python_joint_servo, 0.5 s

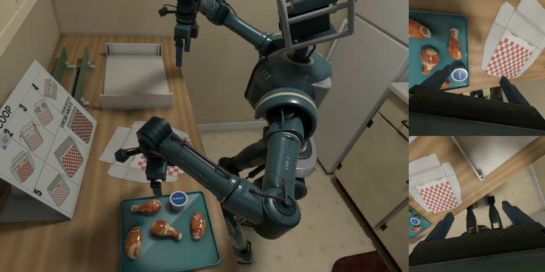R joints 107 14 -70 86 -74 114 -102, 416 -25 273, 0 0 -100, 0 -100 0, 110. L joints 62 87 -48 108 108 -97 34, 367 399 129, 2 -28 -96, 19 -94 27, 110. Torso joints 345. Base. Camera 225 865 737, 6 -73 -68, -98 -18 12
right.servo_j([1.862, 0.249, -1.229, 1.501, -1.293, 1.990, -1.779])
right.gripper.move(0.110)
left.servo_j([1.083, 1.524, -0.845, 1.877, 1.879, -1.684, 0.585])
left.gripper.move(0.110)
torso.move(0.345)
base.move(0.000, 0.000, 0.000)

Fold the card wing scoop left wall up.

right.servo_j([1.865, 0.251, -1.234, 1.502, -1.289, 1.985, -1.781])
left.servo_j([1.617, 1.385, -1.383, 1.864, 1.823, -1.709, 0.590])
